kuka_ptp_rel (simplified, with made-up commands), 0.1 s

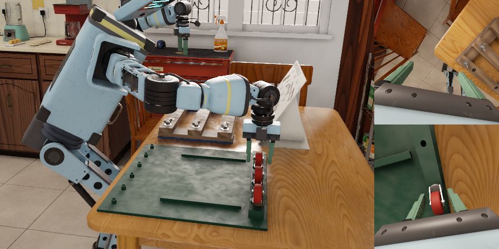R joints 105 79 -76 84 87 -87 -61, 475 -577 829, 0 0 -100, 91 -41 0, 54. L joints 140 69 -85 109 104 -109 43, 449 377 1020, 0 0 -100, 0 -100 0, 110. Torso joints 340. Base. Camera -22 -1631 1338, 23 92 -33, 97 -24 2

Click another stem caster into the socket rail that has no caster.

R: PTP_REL {A1 -0.56, A2 -0.20, A3 -0.19, A4 -0.29, A5 -0.06, A6 0.75, A7 -0.08}
